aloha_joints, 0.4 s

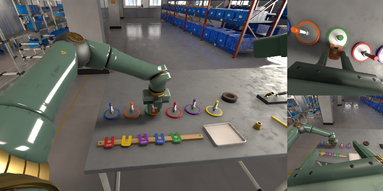R joints 112 25 -52 119 -125 80 8, 438 54 449, 44 82 -38, 90 -41 15, 110. L joints -54 131 45 89 -110 74 69, 587 402 51, 16 21 -97, 79 -61 0, 37. Torso joints 228. Camera 178 63 481, 59 59 -55, 71 -71 0
[-0.945, 2.285, 0.781, 1.548, -1.927, 1.290, 1.202, 0.34, 1.954, 0.438, -0.903, 2.078, -2.186, 1.398, 0.138, 1.00, 0.228]

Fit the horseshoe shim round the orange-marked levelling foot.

[-0.739, 2.060, 0.676, 1.786, -2.040, 1.383, 1.169, 0.25, 1.962, 0.436, -0.901, 2.074, -2.184, 1.402, 0.138, 1.00, 0.226]
